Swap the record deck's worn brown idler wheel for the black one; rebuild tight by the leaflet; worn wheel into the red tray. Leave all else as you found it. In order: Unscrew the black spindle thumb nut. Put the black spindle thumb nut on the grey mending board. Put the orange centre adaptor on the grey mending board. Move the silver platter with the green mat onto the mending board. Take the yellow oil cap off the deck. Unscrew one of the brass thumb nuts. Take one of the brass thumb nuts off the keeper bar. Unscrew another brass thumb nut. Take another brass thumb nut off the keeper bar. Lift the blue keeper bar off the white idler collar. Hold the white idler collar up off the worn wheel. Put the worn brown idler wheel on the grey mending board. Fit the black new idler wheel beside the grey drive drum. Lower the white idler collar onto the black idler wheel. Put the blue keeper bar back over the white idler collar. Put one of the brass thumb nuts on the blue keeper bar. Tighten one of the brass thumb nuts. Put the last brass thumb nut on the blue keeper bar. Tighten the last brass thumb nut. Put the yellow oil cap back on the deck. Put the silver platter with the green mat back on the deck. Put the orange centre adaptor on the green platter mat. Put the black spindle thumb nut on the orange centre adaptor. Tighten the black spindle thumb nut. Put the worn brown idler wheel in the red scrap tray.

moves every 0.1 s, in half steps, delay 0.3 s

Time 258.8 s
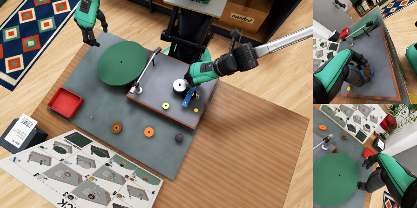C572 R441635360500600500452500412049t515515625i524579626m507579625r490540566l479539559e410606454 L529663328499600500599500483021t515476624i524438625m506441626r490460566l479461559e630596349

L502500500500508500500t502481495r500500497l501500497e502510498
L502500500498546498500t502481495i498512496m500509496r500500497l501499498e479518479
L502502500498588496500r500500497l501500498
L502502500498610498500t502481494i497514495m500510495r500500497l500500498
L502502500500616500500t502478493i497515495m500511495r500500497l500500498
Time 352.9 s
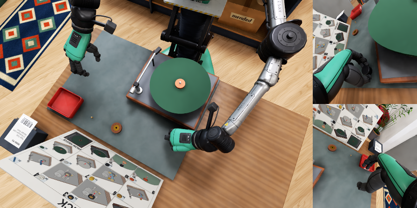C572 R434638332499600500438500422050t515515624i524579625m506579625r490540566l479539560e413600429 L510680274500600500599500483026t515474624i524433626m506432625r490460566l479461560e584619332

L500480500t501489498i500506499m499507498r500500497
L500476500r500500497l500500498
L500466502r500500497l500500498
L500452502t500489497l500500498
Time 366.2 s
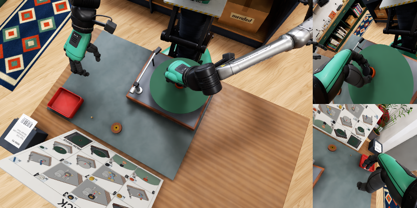C572 R434638333499600500438499422050t515515624i524579625m506579625r490540566l479539560e413600429 L513653323499600500542500409025t516477624i524438626m506437625r490459558l479460553e592592334

L498502496498610498500
L498502498498610498500t499487497r500498499l500499499e430482514
L496502498498610500500e443462520
L494502498498610500500e455452525
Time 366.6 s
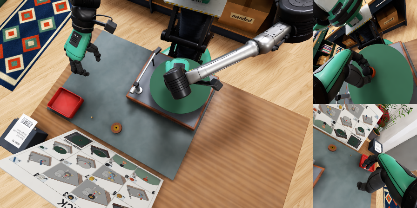C572 R434638333499600500438499422050t515515624i524579625m506579625r490540566l479539560e413599429 L513653323499600500475499403025t516477624i524438626m506437625r490458557l478459552e578593333

L494500500498612500500
L494500500498612498500
L492500500498612498500
L492500502498610500500
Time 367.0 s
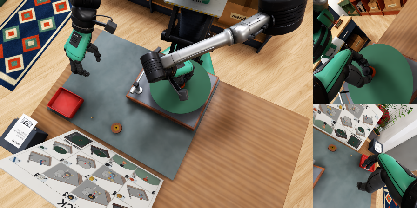C572 R434638332499600500438499422050t515515624i524579625m506579625r490540566l479539560e413600429 L514653322499600500410499456025t516477624i524438626m506437625r490457556l478458551e566586338

L492498504498610500500
L492498506498612500500
L492498506498612500500
L494498506500612500500
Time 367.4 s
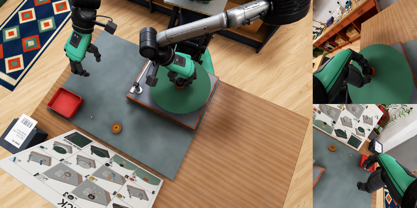C572 R434638332499600500438500422050t515515624i524579625m506579625r490540566l479539560e413600429 L514653322500600501405500532025t515477624i524438626m506437625r490457556l478458551e571581339

L494498506500612500500e582488503
L494498508498612500500
L496498508498612502500
L498498508498612502500e608518513
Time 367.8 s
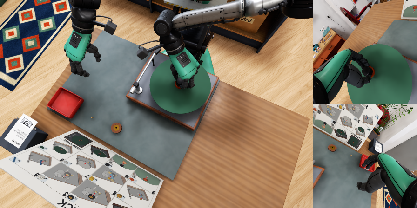C572 R434638332499600500438500422050t515515624i524579625m506579625r490540566l479539560e413600429 L514654322501600501446500584025t515476624i524438626m506436625r490457556l478458551e581578339

L500498506498604500500
L500498506498568500500
hold
L500498506
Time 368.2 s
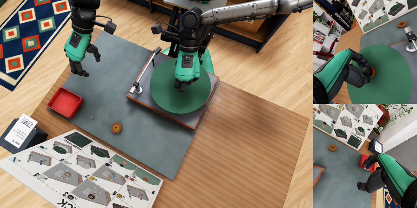C572 R434638332499600500438500422050t515515624i524579625m506579625r490540566l479539560e413600429 L513654322501600500531499595025t514476624i524438626m506436626r490457556l478458551e605581341

hold
Lt500491498i499509497m500507497
Lt500497499i500503499m500502499
L500498506500496500500t500501500i500499500m500499500
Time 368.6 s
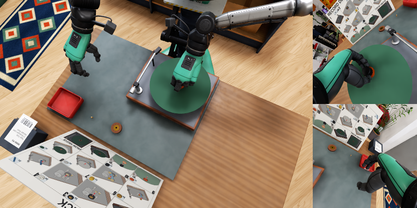C572 R434638332499600500437500422050t515515624i524579625m506579625r490540566l479539560e413600429 L513654322501600500549500587025t514476624i524438626m506436626r490457556l478458551e608582341

L500498506500486500500t500501500i499499500m500499500
L500498504500474500500t500502500i499499500m500499500
L500498504500454500500t500503500i499499500m500499500
L500500502502432500500t500506500i499494499m500494499r500501501l500501501
